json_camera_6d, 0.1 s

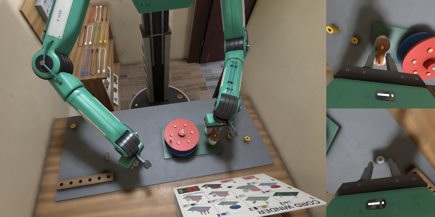R -129 240 806, 0 56 83, -49 73 -49, 47. L 235 101 828, 0 55 83, -99 9 -6, 33. Base. Camera 851, 0 -56 -83
{"right": {"position": [-0.129, 0.240, 0.806], "rotation": [0.874, 0.405, -0.267, -0.485, 0.725, -0.489], "gripper": 0.047}, "left": {"position": [0.235, 0.101, 0.828], "rotation": [0.112, 0.829, -0.548, -0.994, 0.095, -0.060], "gripper": 0.033}, "base": [0.000, 0.000, 0.000]}

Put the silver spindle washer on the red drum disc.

{"right": {"position": [-0.129, 0.241, 0.809], "rotation": [0.874, 0.405, -0.267, -0.485, 0.725, -0.488], "gripper": 0.047}, "left": {"position": [0.235, 0.101, 0.828], "rotation": [0.112, 0.828, -0.549, -0.994, 0.095, -0.061], "gripper": 0.033}, "base": [0.000, 0.000, 0.000]}
